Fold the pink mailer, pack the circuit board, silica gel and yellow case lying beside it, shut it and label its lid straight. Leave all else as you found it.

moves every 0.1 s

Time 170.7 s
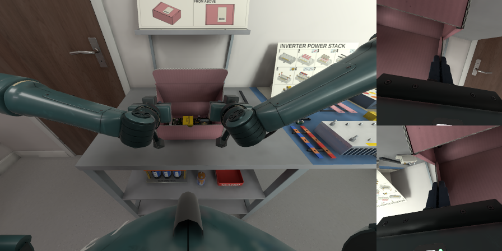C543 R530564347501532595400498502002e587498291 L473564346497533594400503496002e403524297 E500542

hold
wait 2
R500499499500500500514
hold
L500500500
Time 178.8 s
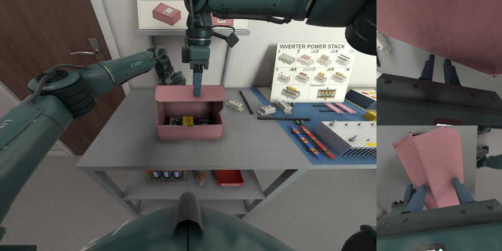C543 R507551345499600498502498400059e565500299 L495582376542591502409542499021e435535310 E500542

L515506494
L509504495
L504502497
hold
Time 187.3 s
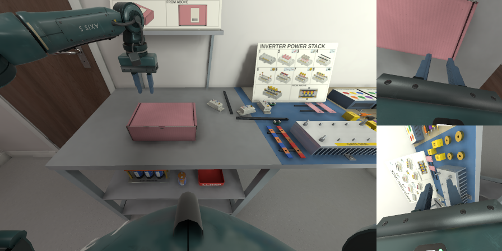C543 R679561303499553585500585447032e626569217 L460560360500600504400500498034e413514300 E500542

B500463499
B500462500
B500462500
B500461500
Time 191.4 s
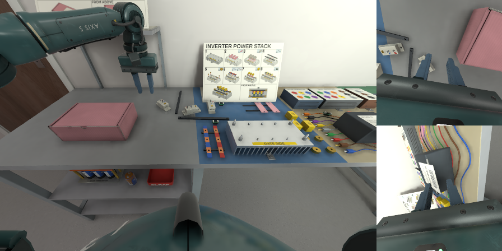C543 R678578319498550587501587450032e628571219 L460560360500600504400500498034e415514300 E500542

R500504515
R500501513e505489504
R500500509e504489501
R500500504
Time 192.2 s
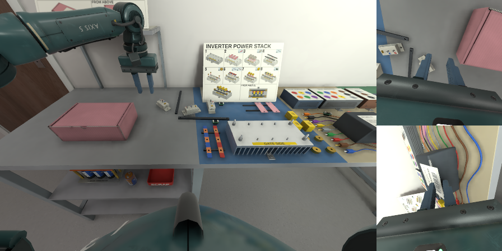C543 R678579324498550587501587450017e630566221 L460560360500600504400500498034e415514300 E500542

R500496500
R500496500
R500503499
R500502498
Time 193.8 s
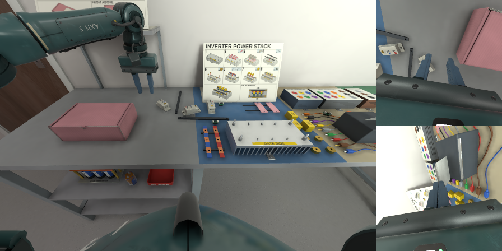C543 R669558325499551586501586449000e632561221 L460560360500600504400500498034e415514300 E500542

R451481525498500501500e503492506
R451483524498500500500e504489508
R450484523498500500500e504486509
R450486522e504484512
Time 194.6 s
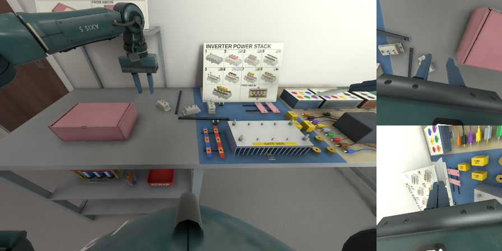C543 R627547344500556583500583444000e635548231 L460560360500600504400500498034e415514300 E500542

R449498521500500500500
R448499522
R448499523501500500500
R448500524
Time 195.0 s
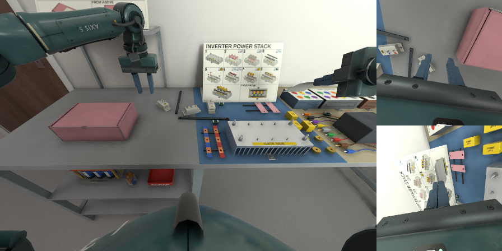C543 R605546354501555583500583445000e635537242 L460560360500600504400500498034e415514300 E500542

R447500523
R446500521501500501500e487469536
R448499518e484470535
R449498513502500500500e481474534
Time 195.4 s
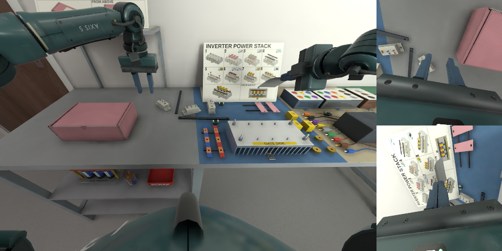C543 R582546362500555584500584445000e629523258 L460560360500600504400500498034e415514300 E500542

R448500509e480477533
R449500503e479480530
R450500498501499501500e478482527
R451501492503499501500
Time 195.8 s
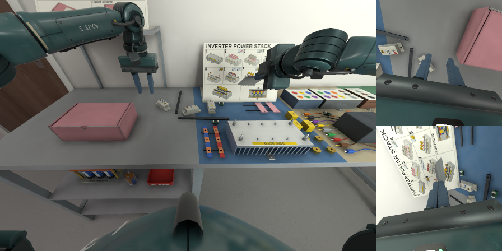C543 R560546364500553585500585447000e620514271 L460560360500600504400500498034e415514300 E500542

R452500489504499500500
R451501488504500500500
R450503488505500500500e468485527
R449505486505500500500
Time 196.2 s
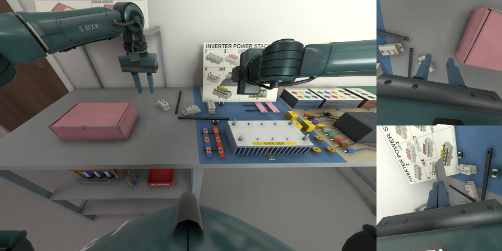C543 R539547359500548588500588452000e608509282 L460560360500600504400500498034e415514300 E500542

R449505485505500500500
R448506485504499500500
R448506484504499500500e451491524
R449506483505500500500e447492522
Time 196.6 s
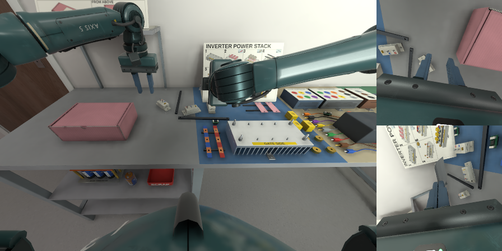C543 R517549352499542591500591458000e589505294 L460560360500600504400500498034e415514300 E500542

R448508481505500500500e443496520
R447509480504500500500
R450507480504500500500
R469505487
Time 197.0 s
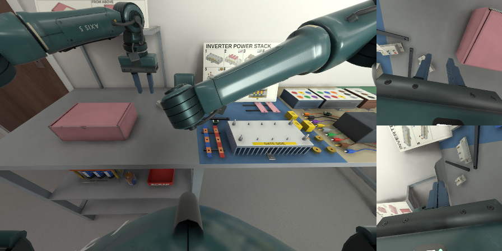C543 R496553344500535594500594465000e565504301 L460560360500600504400500498034e415514300 E500542

R489502495
hold
hold
hold
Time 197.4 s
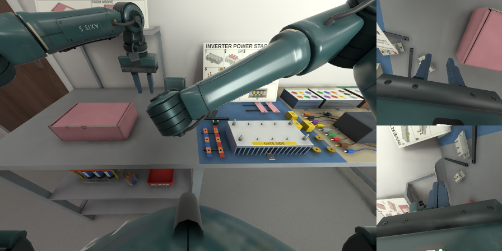C543 R493553343500535594500594465000e561505302 L460560360500600504400500498034e415514300 E500542

hold
B500501500
B500504500
B500507500
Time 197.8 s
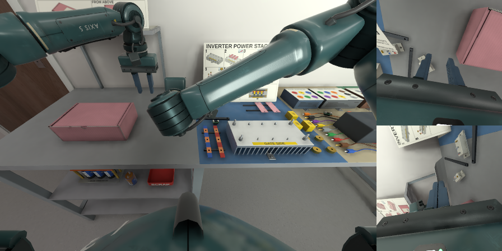C543 R493553343500535594500594465000e561505302 L460560360500600504400500498034e414514300 E500542

B500511500
B500516500
B500520501
B500523501
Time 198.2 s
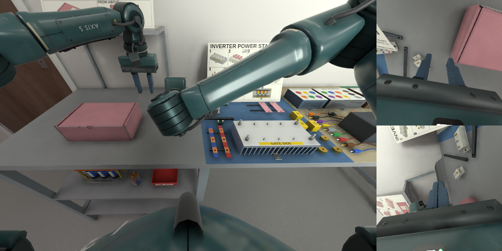C543 R493553343500535594500594465000e560505302 L460560360500600504400500498034e413514300 E500542

B500525500
B500528500
B500531501
B500533501
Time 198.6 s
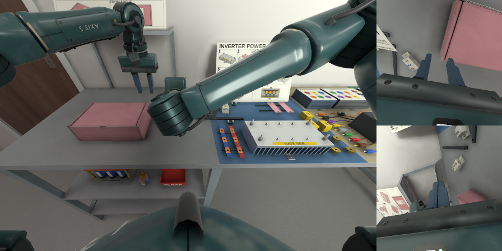C543 R493553343500535594500594465000e561505302 L460560360500600504400500498034e415514300 E500542

B500535500
B501537500
B501538501
B500539501
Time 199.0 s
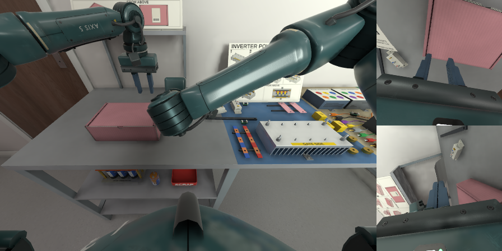C543 R493553343500535594501594465000e562505302 L460560360500600504400500498034e415514300 E500542

B500539501
B500539501
B500538501
B500538500
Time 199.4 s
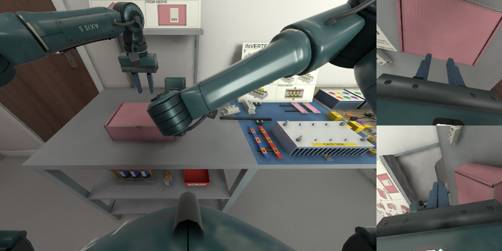C543 R493553343500535594500594465000e562505302 L460560360500600504400500498034e415514300 E500542

B500537500
B500535501
B500532501
B500530500
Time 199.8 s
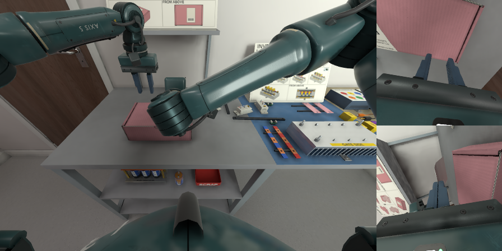C543 R493553343500535594501594465000e562505302 L460560360500600504400500498034e415514300 E500542

B500528500
B500525501
B500521501
B500518500
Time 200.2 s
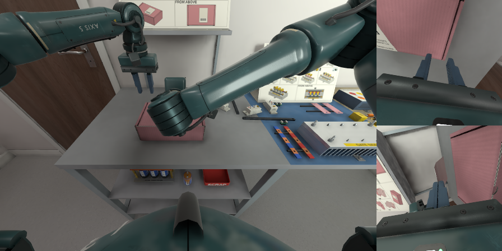C543 R493553343500535594501594465000e561505302 L460560360500600504400500498034e414514300 E500542

B500514500
B500510500
B500506500
hold
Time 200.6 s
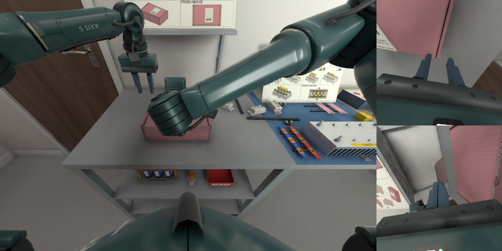C543 R493553343500535594501594465000e561505302 L460560360500600504400500498034e415514300 E500542

hold
hold
hold
hold
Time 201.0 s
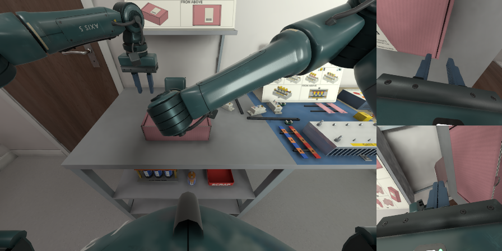C543 R493553343500535594500594465000e561505302 L460560360500600504400500498034e415514300 E500542

R502520504504500500500 L527502501
R504539507508500500500 L553504502
R505540505 L561508502
R502526499 L552510501
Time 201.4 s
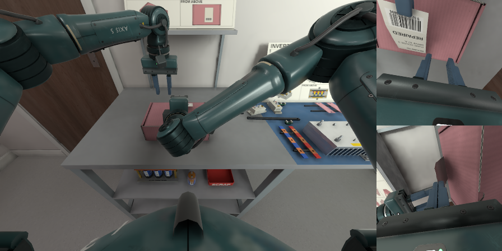C543 R494566344500528596500596472000e558512305 L480562361500600503400500498034e427515304 E500542

R499519496501500500500 L543513500501501500500
R500519496 L535515501
R500517496 L524517501
R500514495 L514517501
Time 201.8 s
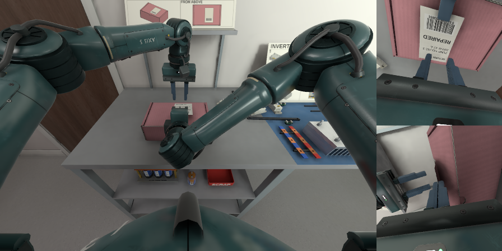C543 R494573343500527596500596473000e555517307 L493569361500600503400500499034e439518307 E500542

R499508497 L506520501
R500504499 L502523500
L500519500
L499513500
